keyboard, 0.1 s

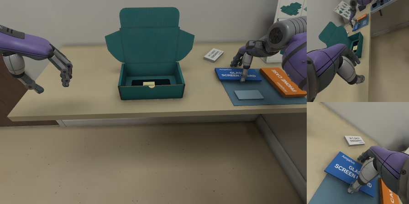R 343 356 502, 0 100 0, 5 0 100, 92, tips 15 -5 125, 21 101 126, 4 101 126, -12 101 122. L -241 231 272, 0 100 0, -87 0 -50, 39, tips 15 -20 124, 21 -74 125, 4 -74 125, -13 -75 121. Base. Head 0 47. Camera 1143, 0 73 68, 100 0 0

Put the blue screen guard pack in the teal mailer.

R> f1 x1 thumb 0 -4 -1 index 0 3 -1
